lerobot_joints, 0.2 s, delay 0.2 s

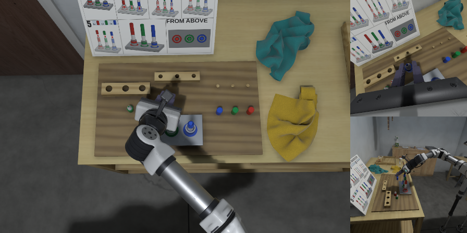R joints 71 101 -87 114 -122 69 71, 827 -151 155, 68 -23 -69, -32 -95 1, 19. Torso joints 541. Base. Camera 573 -183 1001, 23 1 -97, -3 -100 -2
{"j1.pos": 70.7, "j2.pos": 101.3, "j3.pos": -86.8, "j4.pos": 114.1, "j5.pos": -121.5, "j6.pos": 69.3, "j7.pos": 70.9, "grip.pos": 17, "t1.pos": 541.5, "forward.pos": 0.0, "left.pos": 0.0, "turn_left.pos": 0.0}

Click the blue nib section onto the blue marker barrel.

{"j1.pos": 83.8, "j2.pos": 101.4, "j3.pos": -83.4, "j4.pos": 122.4, "j5.pos": -119.2, "j6.pos": 69.6, "j7.pos": 69.3, "grip.pos": 0, "t1.pos": 541.5, "forward.pos": 0.3, "left.pos": 0.0, "turn_left.pos": 0.0}
